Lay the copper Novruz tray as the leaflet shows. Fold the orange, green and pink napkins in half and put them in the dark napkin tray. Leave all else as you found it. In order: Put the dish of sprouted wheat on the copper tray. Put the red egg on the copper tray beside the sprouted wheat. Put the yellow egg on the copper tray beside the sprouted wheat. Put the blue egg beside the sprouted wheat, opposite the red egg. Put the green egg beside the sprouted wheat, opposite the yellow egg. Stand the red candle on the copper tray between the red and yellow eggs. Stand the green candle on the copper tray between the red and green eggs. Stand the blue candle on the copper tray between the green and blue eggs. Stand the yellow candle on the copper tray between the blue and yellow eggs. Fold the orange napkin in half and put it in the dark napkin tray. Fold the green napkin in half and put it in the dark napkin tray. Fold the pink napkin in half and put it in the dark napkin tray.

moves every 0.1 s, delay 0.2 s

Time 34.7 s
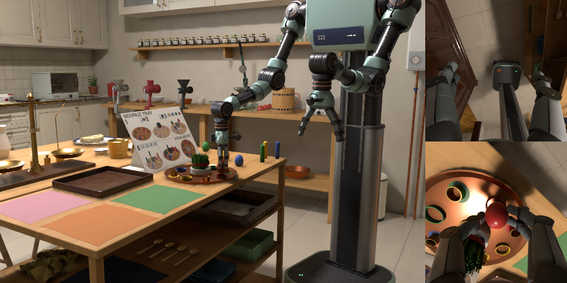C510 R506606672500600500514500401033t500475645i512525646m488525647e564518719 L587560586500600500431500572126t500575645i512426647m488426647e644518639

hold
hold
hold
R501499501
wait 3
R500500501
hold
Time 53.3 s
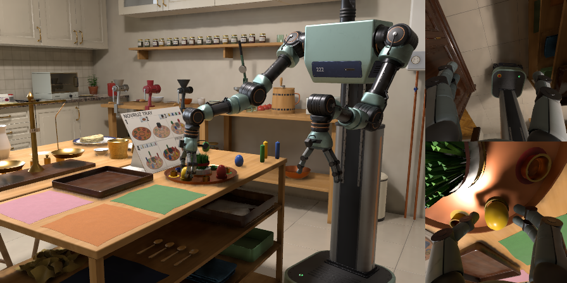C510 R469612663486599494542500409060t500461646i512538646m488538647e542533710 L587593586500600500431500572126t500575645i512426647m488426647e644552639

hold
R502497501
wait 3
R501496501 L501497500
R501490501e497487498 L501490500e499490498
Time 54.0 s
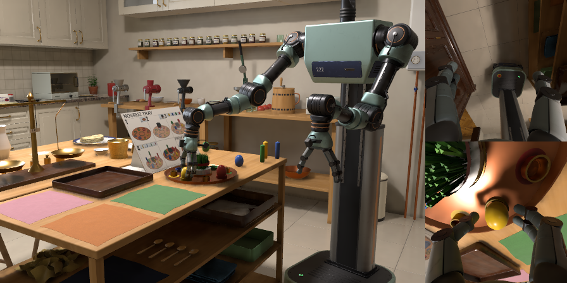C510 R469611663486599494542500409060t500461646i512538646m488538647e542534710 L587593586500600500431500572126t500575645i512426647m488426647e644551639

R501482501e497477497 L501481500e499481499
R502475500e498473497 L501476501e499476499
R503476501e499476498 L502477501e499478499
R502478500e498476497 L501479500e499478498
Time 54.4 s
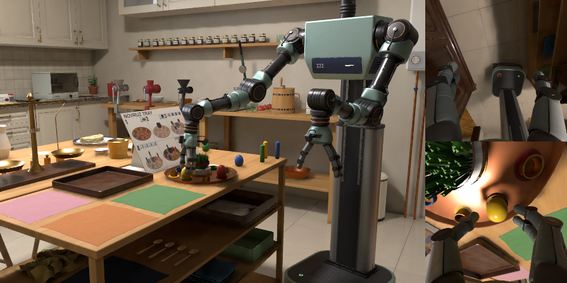C510 R469606663486599494542500409060t500461646i512538646m488538647e542530710 L586588586500600500431500572126t500575645i512426647m488426647e644547639

R501485501e497481497 L501486500e499484498
hold
hold
hold
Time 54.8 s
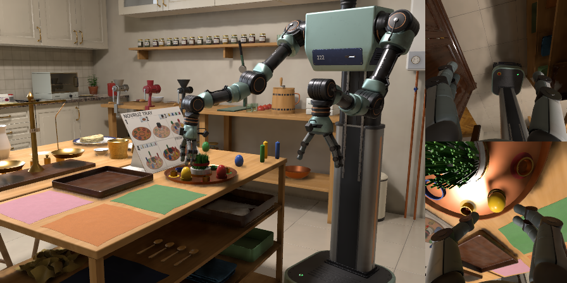C510 R469599664486599494542500409060t500461646i512538646m488538647e542521710 L587581586500600500431500572126t500575645i512426647m488426647e644539639

hold
R503494501
R505488501
R509480502
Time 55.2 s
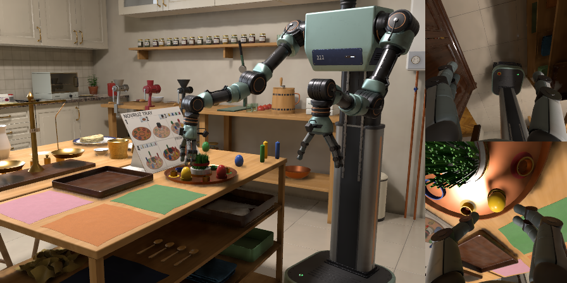C510 R469599664486599494542500409060t500461646i512538646m488538647e542521710 L587581586500600500431500572126t500575645i512426647m488426647e644539639

R513475505t500499500m500501500
R521478512500503499500
R529483520500505499500t500499500i500501500
R533491525500507500500m500501500
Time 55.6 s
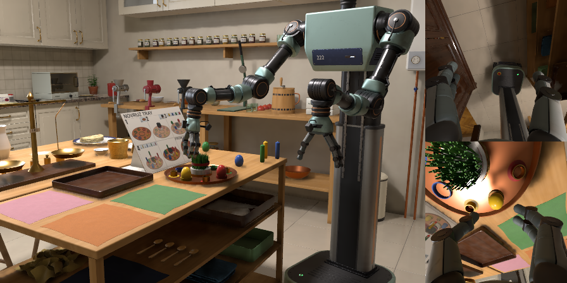C510 R473591665486599494542500409061t500461646i512538646m488538647e545526714 L587581586500600500431500572126t500575645i512426647m488426647e644539639

R534496528500508500500t500499500i500502500
R534499528500508499500i500501500m500501500
R534500528500507499500t500499500i500501500m500501500
R533500527500507500500t500499500i500501500
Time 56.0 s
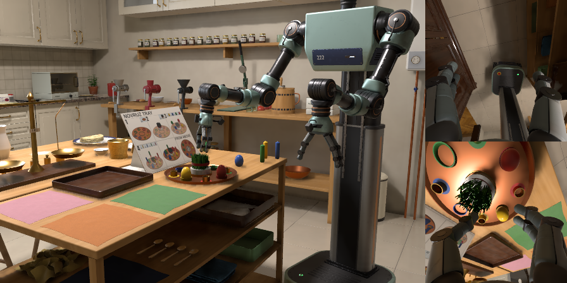C510 R487587676486599495532500405062t500460646i512539646m488539647e555536728 L587581586500600500431500572126t500575645i512426647m488426647e644539639

R534499528500508500500t500499500m500502500
R533499528501508499500t500499500i500501500
R533500528500508499500t500499500i500501500
R531501530500507499500t500499500
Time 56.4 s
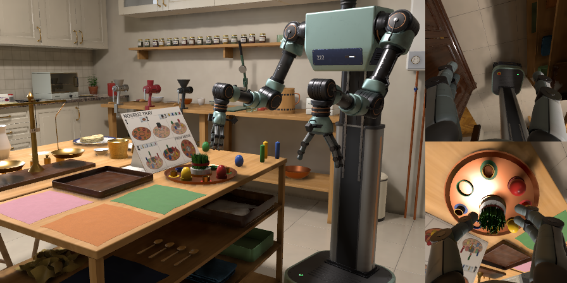C510 R501587688485599496521500402064t500459646i512540646m488540647e564541743 L587581586500600500431500572126t500575645i512426647m488426647e644539639

R529502531500507500500t500499500i500501500m500501500
R526503532500507500500i500501500
R525504534500507499500t500499500
R525504536500507499500i500501500
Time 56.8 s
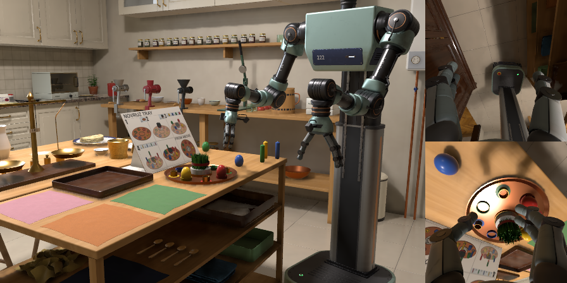C510 R513588700485599498510499401066t500458646i512541646m488541647e572540760 L587581586500600500431500572126t500575645i512426647m488426647e644539639

R524504535500507500500t500499500i500501500m500501500
R524505534500508500500
R523508533501507500500i500501500
R517514526500504500500
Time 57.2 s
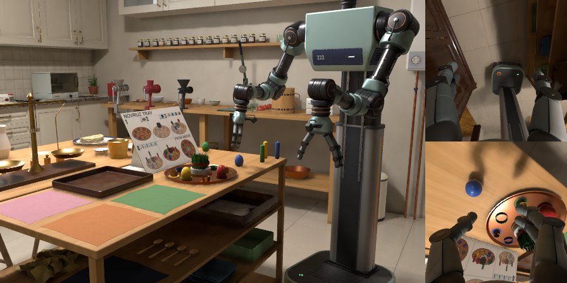C510 R523590716485599500500499400067t500457646i512541646m488542647e575531781 L587581586500600500431500572126t500575645i512426647m488426647e644539639

R510519520
R506517513
R504511507
R502505503
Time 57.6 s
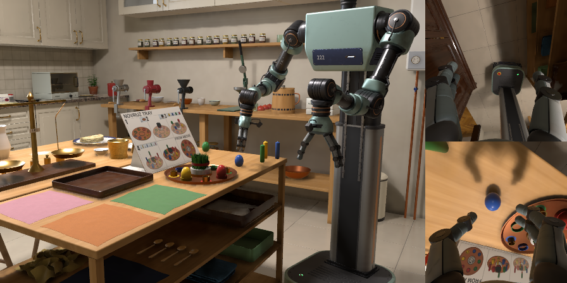C510 R529597726485599500494500400068t500457646i512542646m488542647e576521793 L587581586500600500431500572126t500575645i512426647m488426647e644539639

hold
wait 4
R501499499
hold
R501499499
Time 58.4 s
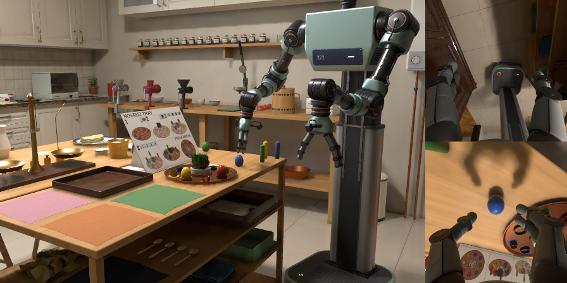C510 R530600728485599500494499400068t500457646i512542646m488542647e578521794 L587581586500600500431500572126t500575645i512426647m488426647e644539639

hold
hold
R501502500
R500506500t500501500i500499500m500499500
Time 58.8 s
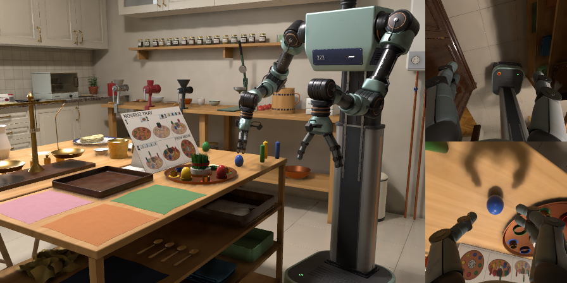C510 R530600727485599500494499400068t500457646i512542646m488542647e578522793 L587581586500600500431500572126t500575645i512426647m488426647e644539639

R499513501t500504500i500497500m500497500
R498519501501500500500t500503500
R498522500t500503500
R498520500t500501500i500499500m500499500
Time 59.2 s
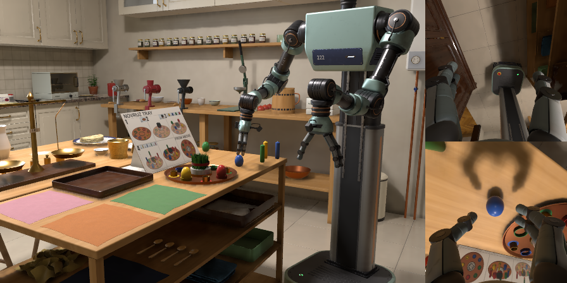C510 R529603727485599500494500400066t500458646i512541646m488541647e580524791 L587581586500600500431500572126t500575645i512426647m488426647e644539639

R499515501i500499500m500499500
R500508501
R500503501
R501500500
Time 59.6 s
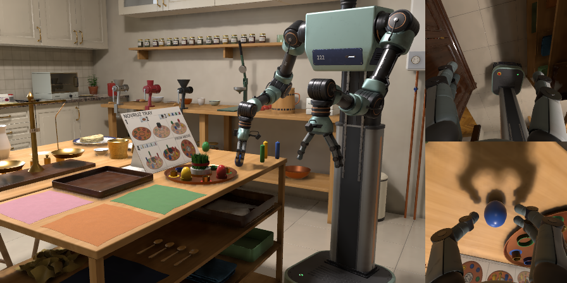C510 R528611727485599501494500400062t500460646i512539646m488539647e584530786 L587581586500600500431500572126t500575645i512426647m488426647e644539639

hold
R501499500
Rt500504500i500496500m500496500
Rt500512500i500488500m500488500
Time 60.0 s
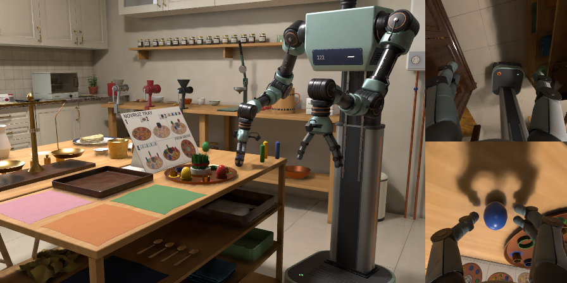C510 R528613727485599501494500400062t500460646i512539646m488539647e585530785 L587581586500600500431500572126t500575645i512426647m488426647e644539639

Rt500512500i500488500m500488500
Rt500513500i500488500m500488500
Rt500511500i500488500m500488500
Rt500503499i500498500m500498500
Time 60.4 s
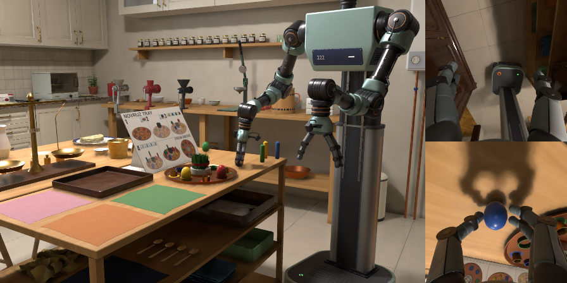C510 R528613728485599501494500400040t500471646i512528647m488528647e585530785 L587581586500600500431500572126t500575645i512426647m488426647e644539639

Rt500506497i500496498m500497498
Rt500509496i500494497m500495497
Ri500494498
Rt500509498i500493499m500493499
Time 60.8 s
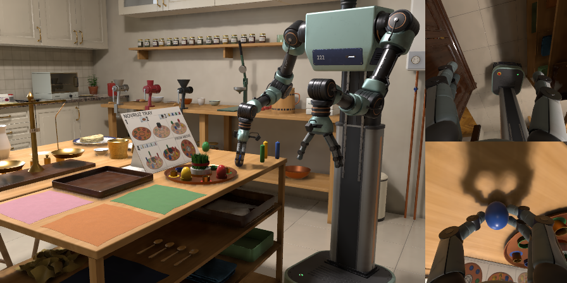C510 R528613728485599501494500400035t500474645i512526647m488526647e585530785 L587581586500600500431500572126t500575645i512426647m488426647e644539639

hold
Ri500492498
hold
R501498500
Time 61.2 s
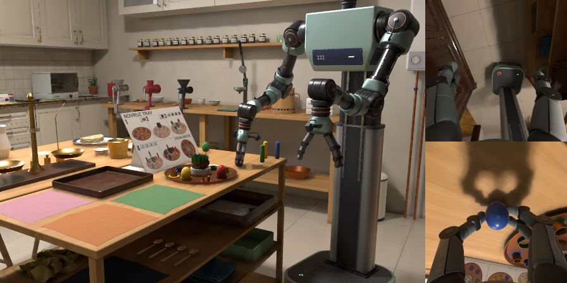C510 R528613728485599501494500400034t500475645i512526647m488525647e585530785 L587581586500600500431500572126t500575645i512426647m488426647e644539639

R501495500
R501489500
R501480500
R499472500
